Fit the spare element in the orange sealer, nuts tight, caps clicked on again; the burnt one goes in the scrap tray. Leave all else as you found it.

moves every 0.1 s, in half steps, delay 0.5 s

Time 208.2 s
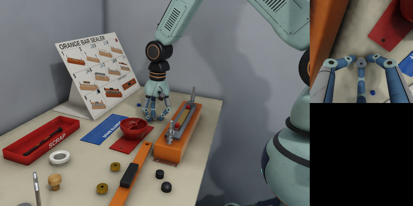C523 R510604468500600500406500533032t500476646i521512647m479512647e551470440

Rt500501500i497498499m502499499
Rt500504498i493496496m507496497
Rt500508496i488493493m511494494
Rt500510495i487492493m513493493
R500498500
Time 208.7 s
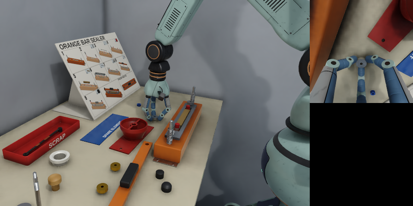C523 R510604468499600500406499533023t500480647i517510648m483510647e551470440

R499484498
R502466493
R508444474
R513434451
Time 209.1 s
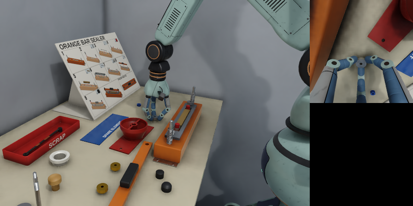C523 R510604468499600500406499533021t500481647i515509647m484509647e551470440

R516434431
R521446421
R522456412
R523466407
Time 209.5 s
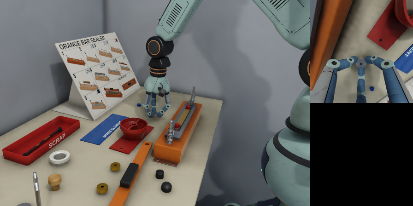C523 R510599467499600500406499534020t500481646i515509647m484509646e553468439

R523474403499498498500
R525482402
R525494402
R522506405497500499500
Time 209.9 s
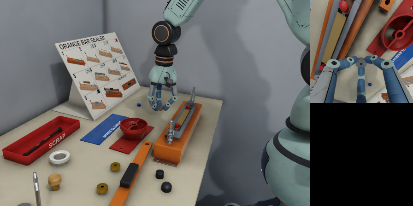C523 R514586451499600501406499534020t500481646i515509647m484509646e562456429

R518522430
R510530456
R505522479
hold
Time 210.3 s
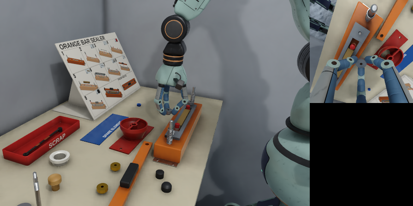C523 R520581430499600501406499533020t500481646i515509647m484509646e569448419

hold
hold
hold
R498502501
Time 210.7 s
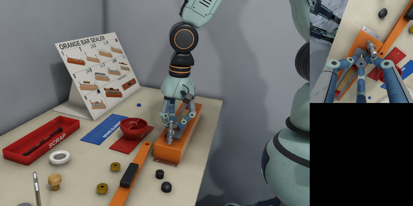C523 R523585417500600501406500533020t500481646i515509647m484509646e568448414

R498506501
R498510501
R498510501
R498510501
R500510500
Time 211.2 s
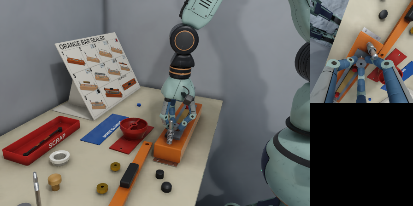C523 R523586417500600500406500533020t500481646i515509647m484509646e568448414

R500508500
hold
hold
R501502502500540500500
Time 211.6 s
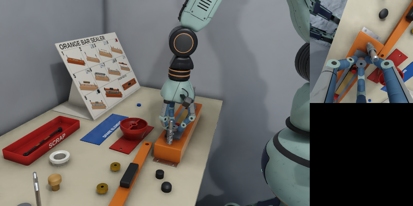C523 R523588417500600500406500533020t500481646i515509647m484508646e566449414

R501502502500578500500
R500502500500590500500
R498502501500592500500
R498502501502592499500
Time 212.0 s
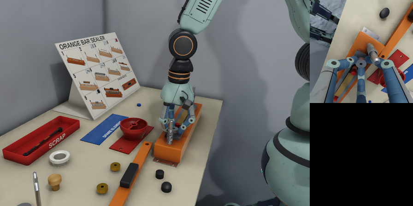C523 R523589417500600500406500533020t500481646i516509647m485508646e565450414

R498502501502586499500
R498502501500552500500
R498500501500520500500
hold
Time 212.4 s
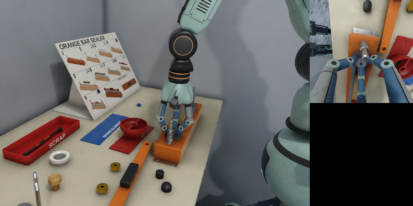C523 R523589417500600500430500572020t500481646i516508647m485509646e565450414

hold
R498502501t500508497i491495496m508495496
Rt500503499i497498499m503498499
Rt500499500i501500500m499501500
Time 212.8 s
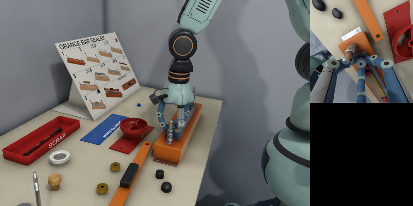C523 R523589417500600500480500598020t500481646i515508647m485508646e564450414

Rt500497500i503502500m498502500
Rt500495500i505503500m496503500
R500500500t500489500i510506500m490506500
Rt500492500m492505500
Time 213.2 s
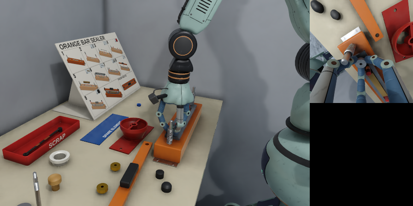C523 R523589417500600500482500598021t500481646i515508647m484508646e564450414

Rt500496500i505504500
hold
hold
hold
hold
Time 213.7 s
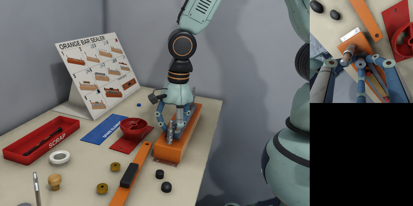C523 R523589417500600500482500598033t500474647i521511647m479512647e564450414

R500500500500492500500
R500500500500460500500
R500500500498426501500
R500500500498412501500
R498502501500408500500m502503500
R494502502501408502500m502506501
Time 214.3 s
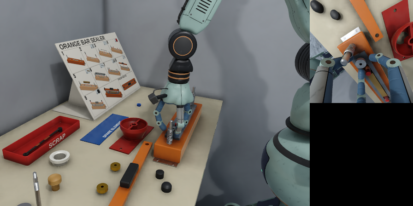C523 R523589417500600500482500598044t500470647i526515647m474515647e564450414

R494502506498412501500m500509502
R500500517498446501500m498509502
R502496529m500503501
R487498534500498500500m500501500
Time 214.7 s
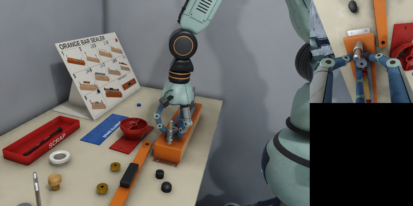C523 R524589417500600500440501580044t500470647i526515647m471508646e565450414

R467500526m500499500
R454500478
R462500433
R492500435
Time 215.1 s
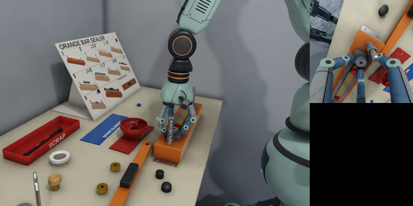C523 R523589418500600500406500534044t500470647i526515647m474515647e565450415

R527500476t500515497
R543500525t500506499
R531498553t500501500
R499500551t500499500
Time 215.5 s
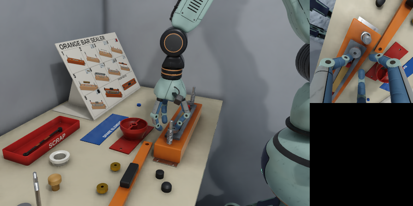C523 R518589422501600500405501532048t500464648i526515647m474516647e562452416

R471502531
R457502479t500499500
R460500434
R491498438
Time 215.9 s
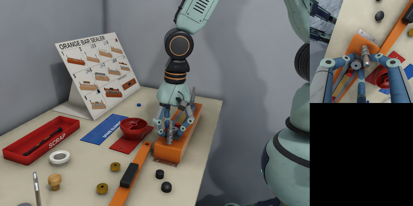C523 R521589416500600500406500533043t500472646i526515647m474515647e564450414

R527500476t500515498
R544500523t500506499
R531500553t500501500
R497500552
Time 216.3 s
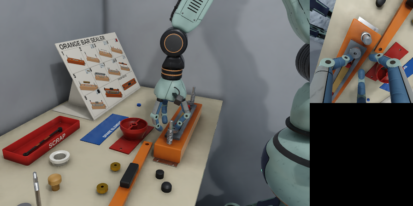C523 R518589422501600499405501532048t500464648i526515647m474515647e562452416

R469500532t500498500
R457502479t500499500
R462502433
R490498436
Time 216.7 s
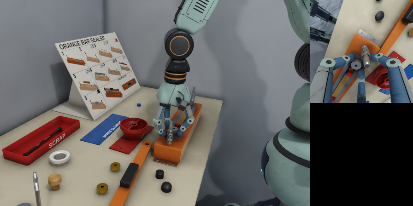C523 R521589416500600500406500533043t500472647i526515647m474515647e564450414

R527500474t500515497
R545500525t500506499
R531498553t500501500
R499500551
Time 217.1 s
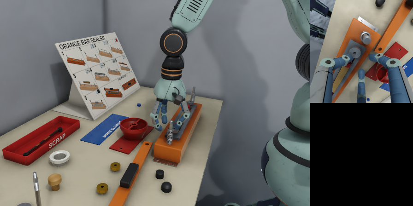C523 R518589422501600499405501532048t500464648i526515647m474515647e562452416

R469502532
R456502477t500499500
R461500431
R491498433
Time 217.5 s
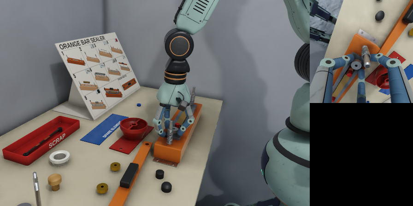C523 R521589416500600500406500533043t500471646i526515647m474515647e564450414

R527500474t500514498
R543500525
R529500553t500501500
R499500553
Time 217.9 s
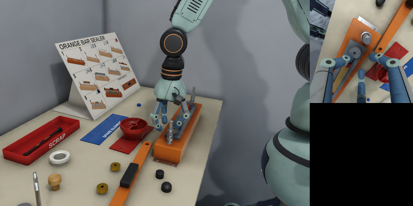C523 R518589422501600500405501532047t500466648i526515647m474515647e562452416

R471500531
R457502479t500499500
R462502433
R490498436
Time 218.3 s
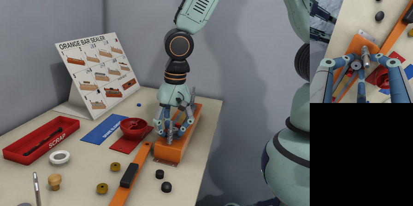C523 R521589416500600500406500533043t500471647i526515647m474515647e564450414

R527500476t500514497
R545500525
R529498553t500501500
R497500552
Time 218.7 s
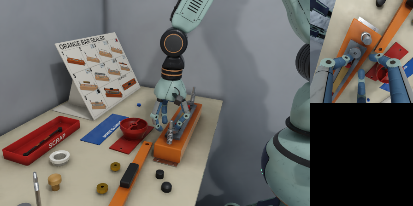C523 R518589422501600499405501533048t500464648i526515647m474515647e562452416

R469502532
R456502477
R461500431
R490498436
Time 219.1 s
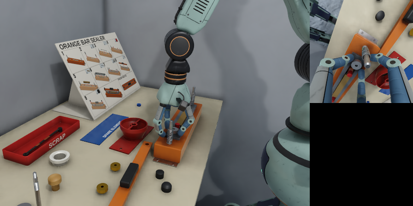C523 R521589416500600500406500533043t500471646i526515647m474515647e564450414

R527500474t500514497
R545500525
R532500555t500501500
R499500551
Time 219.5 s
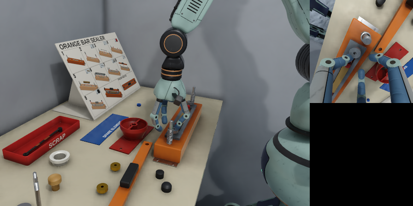C523 R518589422501600499405501532048t500464648i526515647m474515647e562452416

R469500532t500499501
R455502480t500499500
R462502433
R492498435
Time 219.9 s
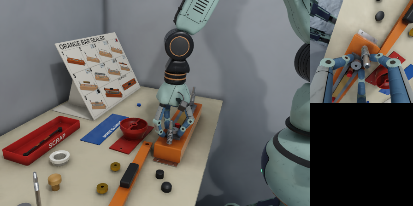C523 R521589416500600500406500533043t500471646i526515647m474515647e564450414

R527500474t500514497
R544500523t500506499
R533498552t500501500
R515500537
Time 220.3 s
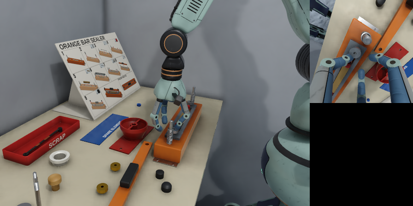C523 R518589422501600499405501533048t500464648i526515647m474515647e562452416

hold
R500500500
hold
R497500503
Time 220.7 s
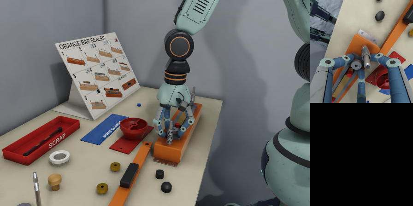C523 R521589416500600500406500533043t500471646i526515647m474515647e564450414

R482500515
R467500520500498500500
R458500477
R462500433
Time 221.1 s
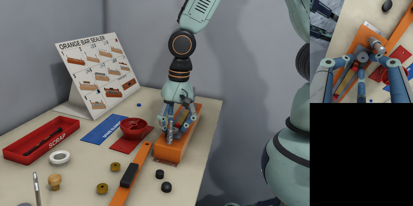C523 R523589421500600500406500533044t500471646i526515647m474515647e565450416

R492498435
R529500475t500514498
R545500525t500505499
R529500553t500501500
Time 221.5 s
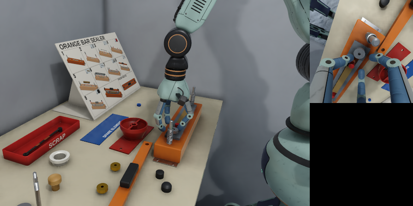C523 R520589423500600500405500533044t500471646i526515647m474515647e563451417

R498500554t500499500
R469500532
R456502477502500499500
R462502433
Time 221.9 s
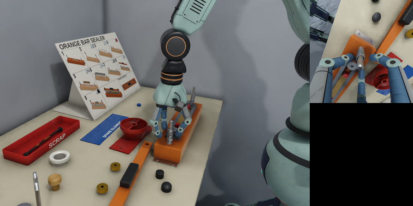C523 R519589413500600500405500532044t500470647i526515647m474515647e563451413

R493498437
R530500477t500514497
R545500525t500505499
R529498553t500501500
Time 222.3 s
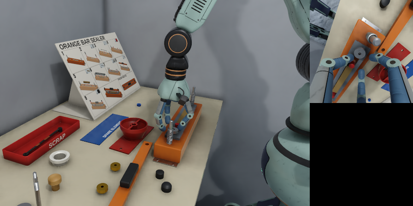C523 R520589423500600499405500532044t500471647i526515647m474515647e563451417

R497500552
R468502530t500499500
R456502477
R462500433
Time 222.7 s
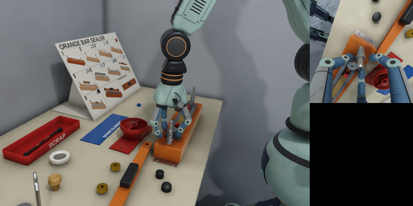C523 R519589414500600501405500532044t500470647i526515647m474515647e563451413

R493498437
R529500475t500514498
R545500525t500505499
R532498555t500501500
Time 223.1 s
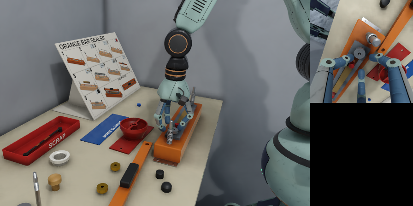C523 R520589423500600500405500532044t500471647i526515647m474515647e563451417

R497500552t500499500
R469502532
R456502477
R462500433
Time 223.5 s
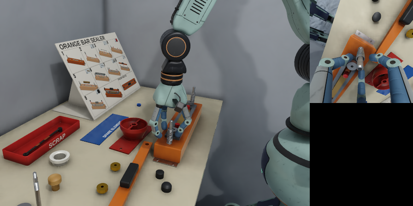C523 R519589413500600501405500532044t500470647i526515647m474515647e563451413

R492498435
R526500470t500514498
R542500523t500506499
R532498555t500501500
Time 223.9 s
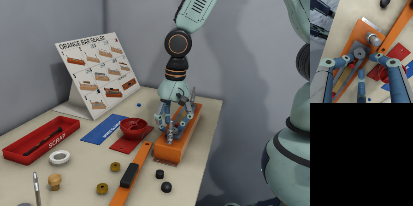C523 R520589423500600500405500532044t500471647i526515647m474515647e563451417

R499500553t500499500
R469502532
R456502477
R461500431
